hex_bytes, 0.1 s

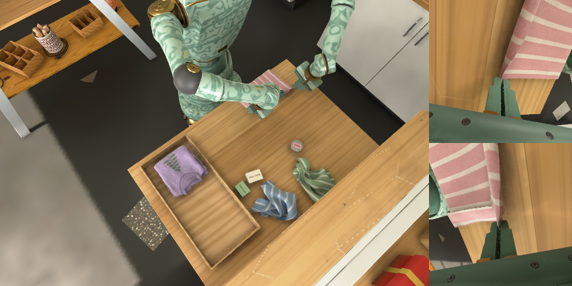R 156 967 506, -12 96 25, 59 27 -76, 3. L 357 969 627, -20 96 18, -59 -26 77, 2. Base. Camera 1011, -1 94 34, 100 1 0

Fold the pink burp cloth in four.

8038707E67DC7FF7FEFFF80178A7E982F803804FFF800800800
